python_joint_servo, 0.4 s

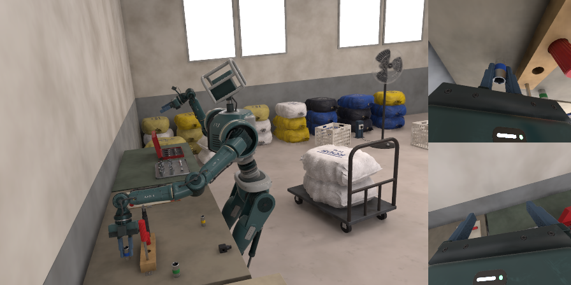R joints 4 67 59 127 -109 95 17, 366 -482 463, 90 -15 -40, -14 -99 5, 110. L joints 60 30 -38 41 29 -89 83, 600 462 46, 3 31 -95, -100 9 0, 23. Torso joints 403. Base. Camera 416 1596 747, -17 -95 -25, -98 20 -9
right.servo_j([0.067, 1.175, 1.034, 2.219, -1.906, 1.654, 0.296])
right.gripper.move(0.110)
left.servo_j([1.043, 0.528, -0.669, 0.718, 0.513, -1.551, 1.450])
left.gripper.move(0.023)
torso.move(0.403)
base.move(0.000, 0.000, 0.000)

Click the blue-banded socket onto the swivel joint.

right.servo_j([0.067, 1.172, 1.035, 2.220, -1.907, 1.654, 0.295])
left.servo_j([1.211, 0.396, -0.741, 0.653, 0.512, -1.669, 1.515])
left.gripper.move(0.000)
torso.move(0.404)
